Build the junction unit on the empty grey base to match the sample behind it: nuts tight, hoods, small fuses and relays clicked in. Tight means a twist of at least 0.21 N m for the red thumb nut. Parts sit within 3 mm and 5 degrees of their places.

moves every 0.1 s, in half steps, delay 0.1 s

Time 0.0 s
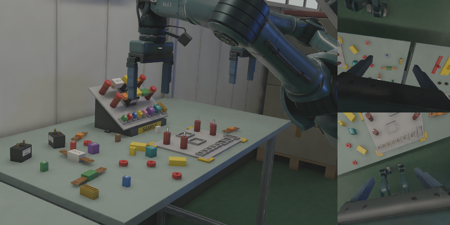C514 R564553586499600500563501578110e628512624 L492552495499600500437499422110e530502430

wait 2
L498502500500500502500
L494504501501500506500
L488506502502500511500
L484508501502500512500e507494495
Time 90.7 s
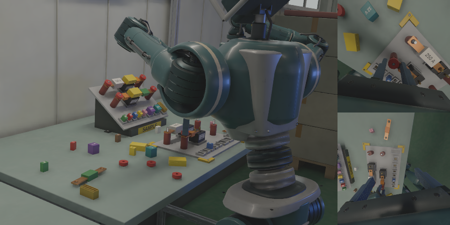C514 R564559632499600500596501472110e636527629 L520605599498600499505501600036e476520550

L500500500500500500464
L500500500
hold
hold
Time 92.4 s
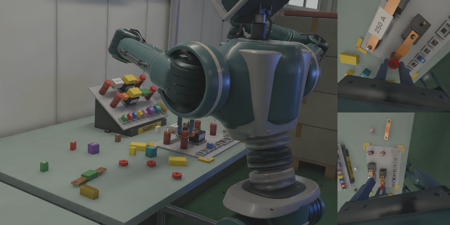C514 R564559632499600500596501472110e636527629 L520605598498600499592501462028e471529549

L504498503500610498500e498506500
L504498503498610498500
L504498503498612498500
L504498503497612495500
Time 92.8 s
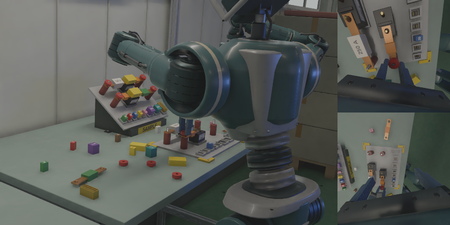C514 R564559632499600500596501472110e636527629 L520605599497600499546500411028e471530549

L504498501497612495500
L504498501498610498500
L504498501498610498500
L504496501496610497500
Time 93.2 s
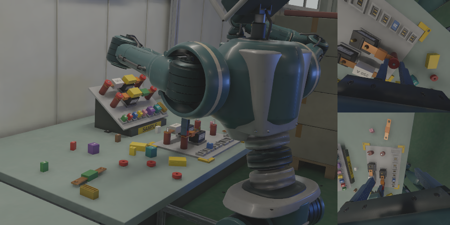C514 R564559632499600500596501472110e636527629 L520605599498600499457498410028e470533549

L504496501496610499500
L504496501498610500500
L504496499498612500500
L504496499498610500500
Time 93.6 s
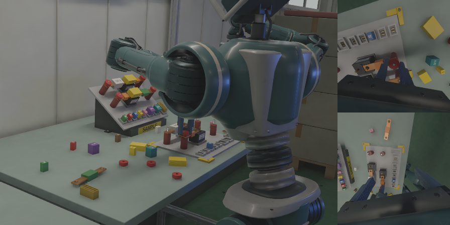C514 R564559632499600500596501472110e636527629 L520605599498600499409498459028e469535549

L502496498496610499500
L502496498496610499500
L502496498498602500500
L502496500500564500500
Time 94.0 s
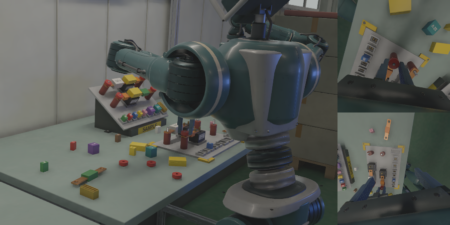C514 R564559632499600500596501472110e636527629 L520605599497600499411498545028e469536549

L502496500500524500500
hold
hold
L500496500500500500510
L500496500500500500508
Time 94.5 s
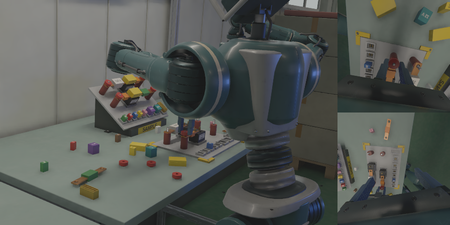C514 R564559632499600500596501472110e636527629 L520605599497600499416498554028e469537549

hold
hold
L500502500500492500500
L500502498500454500500e502490500
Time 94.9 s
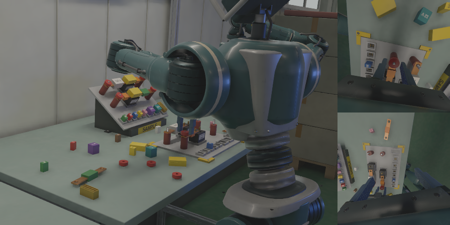C514 R564559632499600500596501472110e636527629 L520605599497600499416498554036e469536549

L500500498500416500500
L500500500502396500500
L500500502502392500500
L500500500502392500500
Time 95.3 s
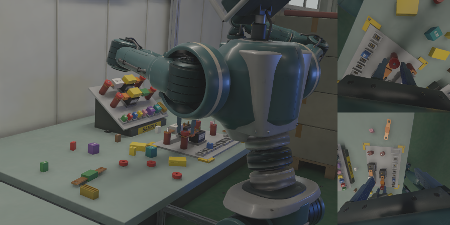C514 R564559632499600500596501472110e636527629 L520605599497600499400497495036e470534549

L500500500502390500500
L500500500502390500500
L500500500502390500500
L500500500502392502500
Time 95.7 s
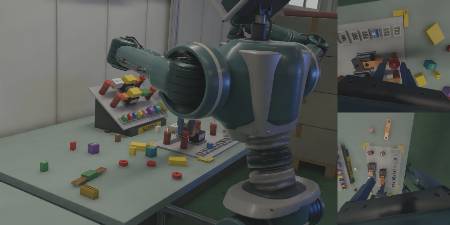C514 R564559632499600500596501472110e636527629 L520605599498600499435498424036e470533549

L500500498502392502500
L500500500502392500500
L498500500504392501500e504482501
L498500500504392501500
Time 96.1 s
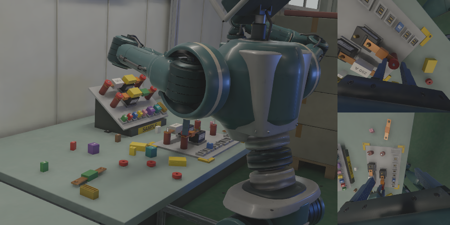C514 R564559632499600500596501472110e635527629 L520605599497600499499499400036e470532549

L500500500502392500500
L502500500502392500500
L500500500502390502500
L500500498502392500500
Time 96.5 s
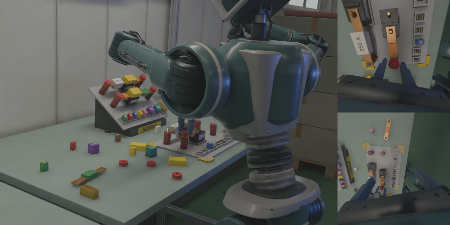C514 R564559632499600500596501472110e636527629 L520605599497600500578502437036e472529549

L500500500502390500500
L500500500502392500500
L500500500502392502500
L500500500502390502500
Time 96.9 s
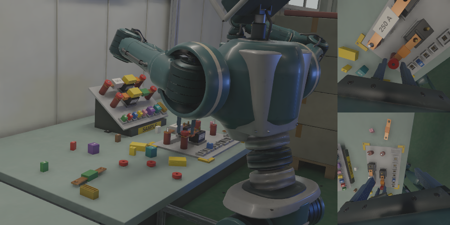C514 R564559632499600500596501472110e636527629 L520605599497600499600503503036e472527549

L500500500502390500500e508482501
L500500500504392501500
L500500500502392500500
L500500500502390500500
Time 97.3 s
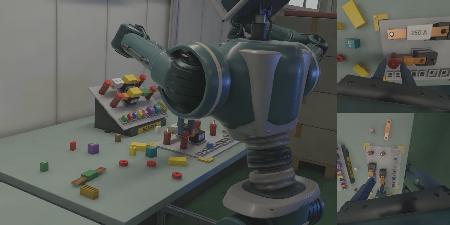C514 R564559632499600500596501472110e636527629 L520605599497600499567503574036e474524550

L500500500502398502500
L500500498500438502500
L500500500500476500500
hold
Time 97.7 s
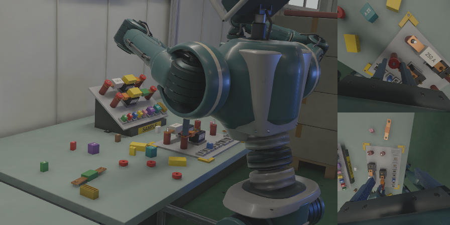C514 R564559632499600500596501472110e636527629 L520605599497600498506502600036e475521550

L500500500500500500463
hold
hold
hold
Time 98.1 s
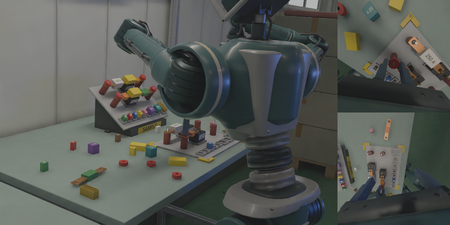C514 R564559632499600500596501472110e636527629 L520605599497600498504502600027e475521550

hold
hold
L500500500500542500500
L500500500498584498500
L500500500498600498500
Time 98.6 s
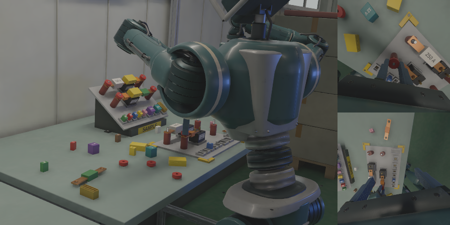C514 R564559632499600500596501472110e636527629 L520605599497600499525502597027e474523550

L500500502498602498500
L500498502496602499500
L500498502496600499500
L500498502498602500500
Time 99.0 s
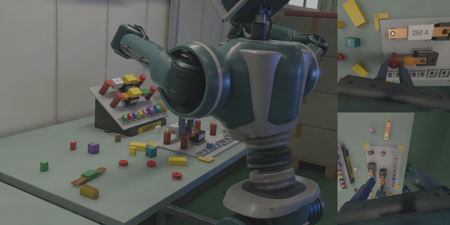C514 R564559632499600500596501472110e636527629 L520605598497600499584503554027e473526549

L502498502498602498500
L502498502498602498500
L502498502498602498500
L502498502498602498500
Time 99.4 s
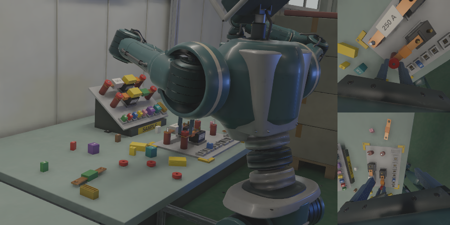C514 R564559632499600500596501472110e636527629 L520605598497600499598503481027e471529549

L502498502496602497500
L504498503496602497500
L504498503498602498500
L504498503499602496500e498506500
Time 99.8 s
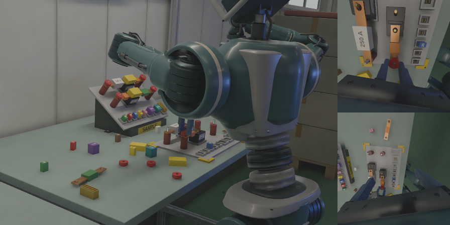C514 R564559632499600500596501472110e636527629 L520605598496600498566501425027e471531549

L504498503497602495500
L504498501496604497500
L504498501496604497500
L504498501496602497500
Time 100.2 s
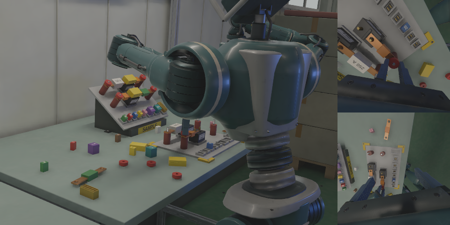C514 R564559632499600500596501472110e636527629 L520605599496600499496499400027e470532549

L504498501496600497500
L504498501496584499500
L504498501496572499500
L504498501496566499500
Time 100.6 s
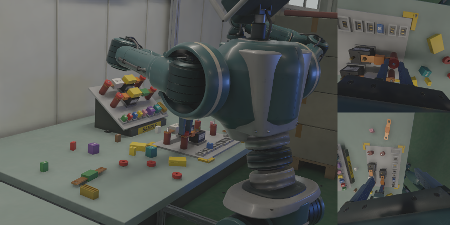C514 R564559632499600500596501472110e636527629 L520605599497600499433497426027e470534549

L504498499496564499500
L502498498498564500500
L502496498498560500500
L502496498498538500500
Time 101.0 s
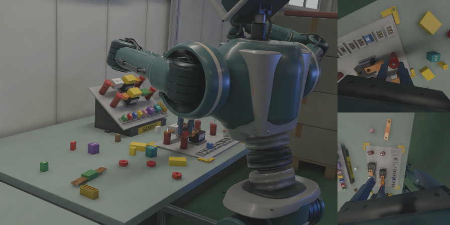C514 R564559632499600500596501472110e636527629 L520605599497600499405497470027e470535549

L502496500498516500500
hold
hold
L502498500500504500513
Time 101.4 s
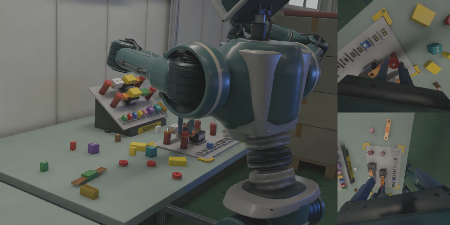C514 R564559632499600500596501472110e636527629 L520605599497600498402497480027e470536549

hold
hold
hold
L498498498
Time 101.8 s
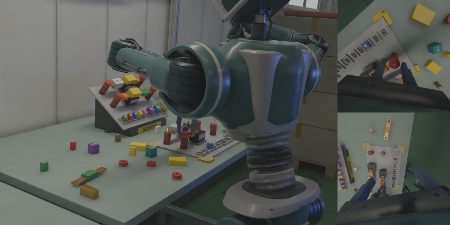C514 R564559632499600500596501472110e636527629 L520605599497600498402497481040e470535549

L498488498500498500500
L497474493500494500500
L489460480502478500500
L480448462502462500492e470458471
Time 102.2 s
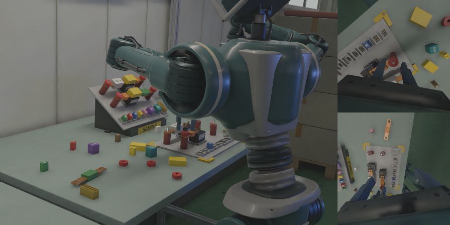C514 R564559632499600500596501472110e636527629 L519600597497600499403497474040e468532547

L470440450500446500500
L460442447500436500500
L447458455500432500500
L434478467500430500500
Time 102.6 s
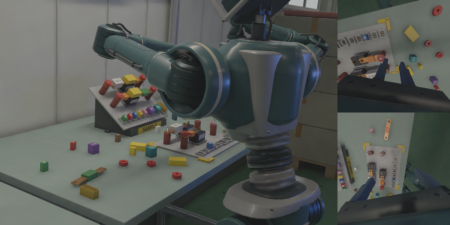C514 R564559632499600500596501472110e636527629 L513589587497600499420497440032e461525540

L420500481500430500500
L408516491500430502500
L403526496500432502500e465506452
L403528496500432500500e469508454
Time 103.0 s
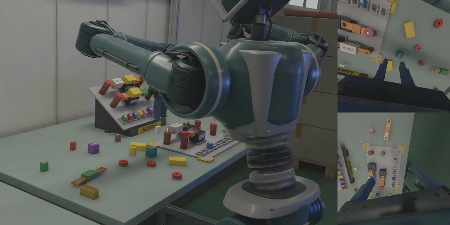C514 R564559632499600500596501472110e636527629 L492591584498600498467498406032e450524526

L403526498502432500500e471510455
L401526498502430500500
L401526498502430502500
L403526496500432502500
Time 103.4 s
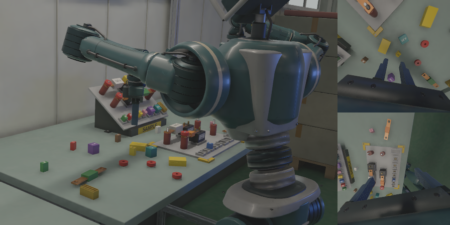C514 R564559632499600500596501472110e636527629 L474595583499600499512499401032e445526519

L403526498500432500500
L403528498502430500500
L403528498502430500500
L401526498502432502500
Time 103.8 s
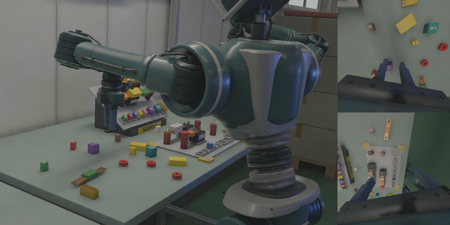C514 R564559632499600500596501472110e636527629 L453601583499600499559499420032e442530513

L403526498502432502500e497512495
L407524497502434500500
L421522497502444500500
L436522498500456500500
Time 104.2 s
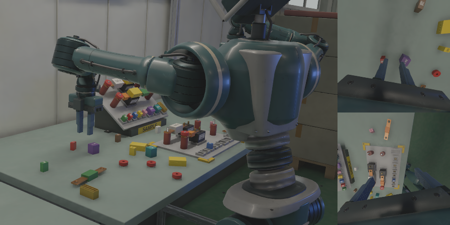C514 R564559632499600500596501472110e636527629 L431607582500600499593500462032e441534511

L462522500500472502500
L484522499500488502500
L498514502
L500506502502500500500
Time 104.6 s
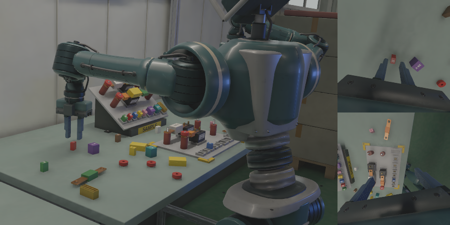C514 R564559632499600500596501472110e636527629 L426611582500600499597500475032e441537512

hold
L500500498500500500500
hold
hold
L500506500
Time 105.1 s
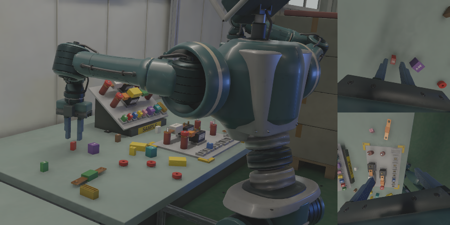C514 R564559632499600500596501472110e636527629 L426611582500600500597500475032e441537512

L498512500500498500500
L498522500500496498500
L498528500500494498500
L498526500
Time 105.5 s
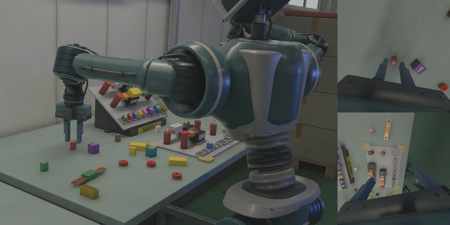C514 R564559632499600500596501472110e636527629 L425615582500600500597499477032e441538512

L500518498500498500500
L500508498
hold
hold
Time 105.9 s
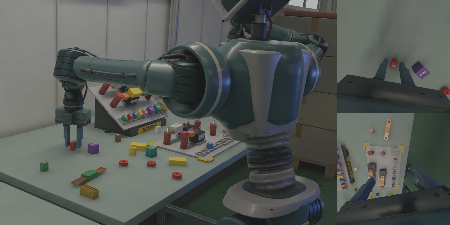C514 R564559632499600500596501472110e636527629 L425618581501600500598499478032e441541513

L500500500500500500468
hold
hold
hold
hold
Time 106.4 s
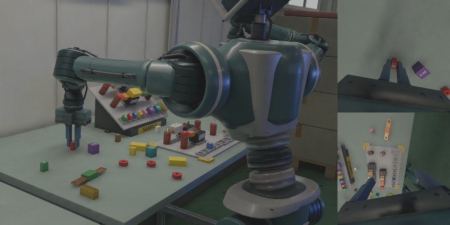C514 R564559632499600500596501472110e636527629 L425618581501600500598499478013e441541513

hold
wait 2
L500488500
L506474499500502500500
L525458494500508500500
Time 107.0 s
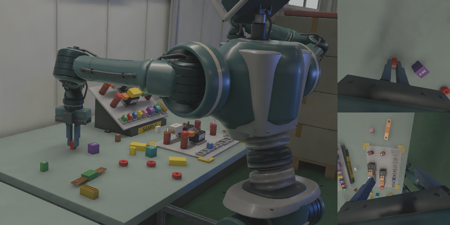C514 R564559632499600500596501472110e636527629 L426615581500600500597499478013e441539512

L547452487500516500500
L568444481500522500500
L583442477500526500500
L591444478500530500500e499458480
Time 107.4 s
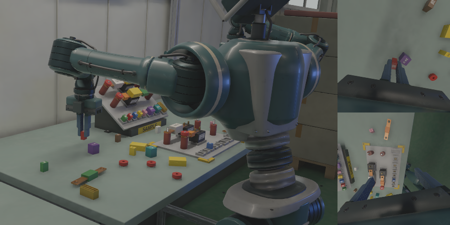C514 R564559632499600500596501472110e636527629 L437606578500600500594500466013e440534507

L594450481498534500500
L602458486498540498500
L604470495500544498500
L607486503500548500500
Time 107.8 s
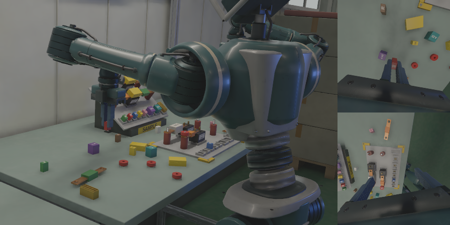C514 R564559632499600500596501472110e636527629 L461595575500600500579500438013e440525505

L610498510498552500500
L609510516498556498500
L606518521500558498500e527502567
L608522524500558498500
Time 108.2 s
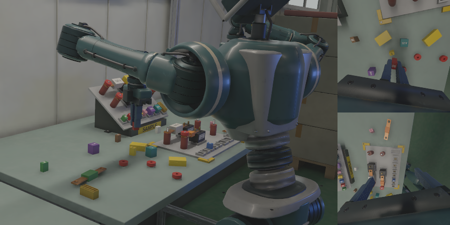C514 R564559632499600500596501472110e636527629 L484597578500600500547500412013e445525518

L606524523500556500500
L606524523500556500500
L605522525500558498500
L605522525500558498500
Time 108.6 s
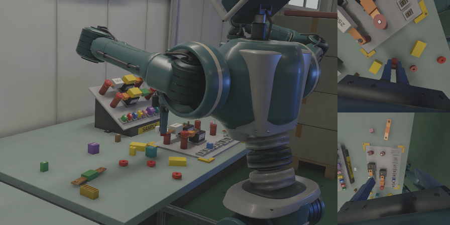C514 R564559632499600500596501472110e636527629 L506602583499600499507499400013e455528534

L606522523502558498500
L606524523502558500500
L602522523500556500500
L588520520500546500500
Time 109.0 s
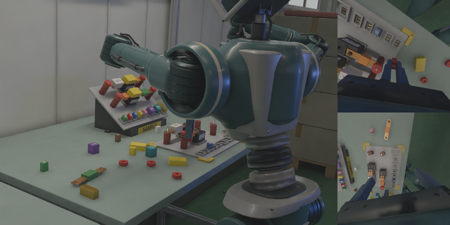C514 R564559632499600500596501472110e636527629 L526606588499600500469499405013e466532546

L568520515500536498500
L541524509500522498500
L515524505502510500500
L504516503
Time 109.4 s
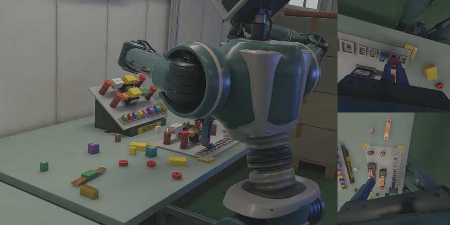C514 R564559632499600500596501472110e636527629 L538611591499600499448499415013e477536554

hold
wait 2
L500502500
L498508500498500498500
L498512500
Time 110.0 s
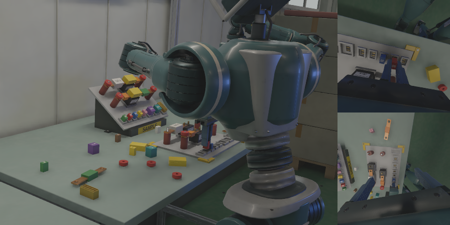C514 R564559632499600500596501472110e636527629 L538613591499600500447499415013e478537554

L498510500
L500510500
L500512498
L500514500
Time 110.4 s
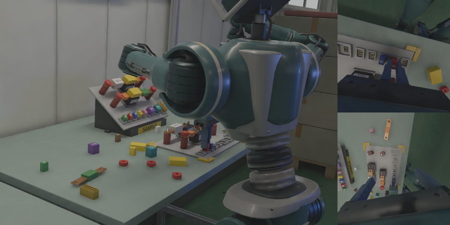C514 R564559632499600500596501472110e636527629 L538615591500600499447499415013e478539554

L500518500
L500520498
L500524498
hold
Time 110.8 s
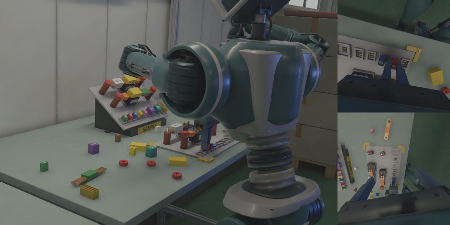C514 R564559632499600500596501472110e636527629 L538616591500600500447499415013e478539554

L500510500
L500506500
L500500500
L500498500
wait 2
L500498500500500500510
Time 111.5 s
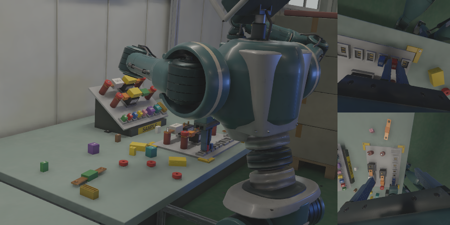C514 R564559632499600500596501472110e636527629 L538617591500600499447499415013e478540554

L500498500500500500509
hold
hold
L500494498
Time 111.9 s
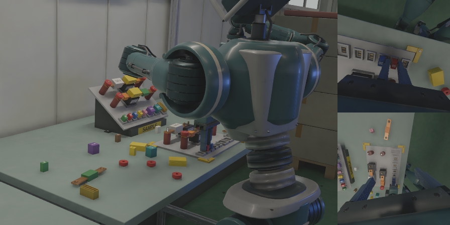C514 R564559632499600500596501472110e636527629 L538616591500600499447499415022e478540554

L500480498
L494462497500496500500e493470495
L481442491500486500500
L460440481500470500516
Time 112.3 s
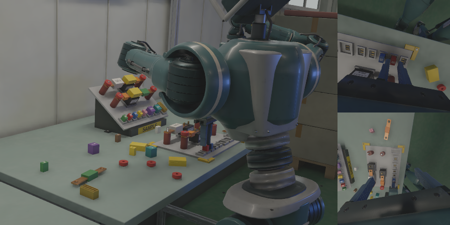C514 R564559632499600500596501472110e636527629 L537608590500600500451500413022e476534553

L434458469498454502500
L415478460498440502500
L406494454498432500500
L400500453498428500500
